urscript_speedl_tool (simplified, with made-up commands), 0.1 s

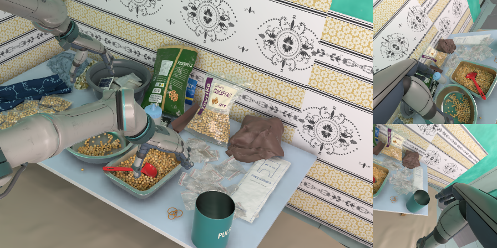R 7 747 834, 1 100 0, 86 -1 51, 93, tips 15 -8 122, 21 102 120, 4 103 123, -13 103 120, -28 100 99. L -195 751 1198, 0 100 0, -87 0 -50, 93, tips 15 10 122, 21 -103 119, 4 -105 123, -13 -106 119, -28 -102 98. Camera 1095, 5 60 80, 100 -9 0

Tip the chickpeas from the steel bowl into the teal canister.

right: speedl(in_tool([0.132, -0.005, 0.075, -0.24, -0.01, -0.29]), a=5)
right: rq_move(53)
right: set_thumb([0.001, 0.009, 0.002])
right: set_index([0.000, -0.016, 0.006])
right: set_middle([0.000, -0.021, 0.001])
right: set_ring([0.001, -0.013, -0.006])
right: set_little([0.010, -0.023, 0.008])
left: speedl(in_tool([0.000, 0.000, 0.000, 0.00, 0.00, 0.00]), a=5)
left: rq_move(0)
left: set_thumb([0.000, 0.000, 0.000])
left: set_index([0.000, 0.000, 0.000])
left: set_middle([0.000, 0.000, 0.000])
left: set_ring([0.000, 0.000, 0.000])
left: set_little([0.000, 0.000, 0.000])
